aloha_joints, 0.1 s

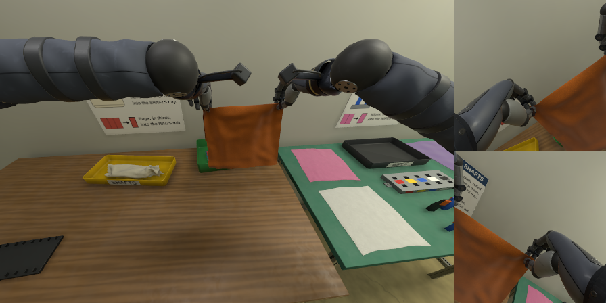R joints 103 50 -71 114 59 -75 57, 579 -157 1209, 43 10 -90, 89 14 44, 0, tips 17 44 122, 21 58 125, 4 56 125, -13 53 122, -27 55 109. L joints 128 31 -99 112 61 -78 88, 562 59 1209, 44 -3 -90, -90 -2 -44, 0, tips 16 -44 122, 21 -57 125, 4 -54 123, -13 -52 122, -28 -54 109. Torso joints 656. Base. Head 0 38. Camera 136 0 1380, 79 0 -62, 0 -100 0
[2.229, 0.544, -1.724, 1.961, 1.068, -1.364, 1.532, 0.00, 0.016, -0.044, 0.122, 0.021, -0.057, 0.125, 0.004, -0.054, 0.123, -0.013, -0.052, 0.122, -0.028, -0.054, 0.109, 1.796, 0.873, -1.239, 1.991, 1.022, -1.314, 0.992, 0.00, 0.017, 0.044, 0.122, 0.021, 0.058, 0.125, 0.004, 0.056, 0.125, -0.013, 0.053, 0.122, -0.027, 0.055, 0.109, 0.656, 0.000, 0.000, 0.000, 0.000, 0.664]

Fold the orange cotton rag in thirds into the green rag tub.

[2.215, 0.529, -1.731, 1.888, 1.035, -1.345, 1.493, 0.00, 0.017, -0.053, 0.118, 0.020, -0.048, 0.122, 0.004, -0.053, 0.123, -0.013, -0.052, 0.122, -0.028, -0.053, 0.109, 1.782, 0.829, -1.235, 1.892, 1.000, -1.253, 0.937, 0.00, 0.017, 0.052, 0.119, 0.020, 0.051, 0.122, 0.004, 0.053, 0.123, -0.013, 0.053, 0.122, -0.027, 0.055, 0.109, 0.656, 0.000, 0.000, 0.000, -0.003, 0.666]
